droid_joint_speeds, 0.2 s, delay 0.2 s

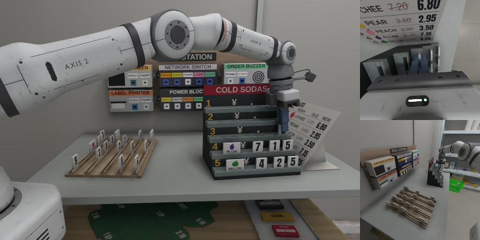R joints 51 67 34 -4 71 25, 541 -617 129, 4 -14 -99, -97 -25 0, 4. Torso joints 494. Camera -226 -404 337, 96 15 -24, 15 -99 -1

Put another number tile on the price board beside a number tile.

[0.00, 0.00, 0.00, 0.00, 0.00, 0.00, 0.82, 0.000]
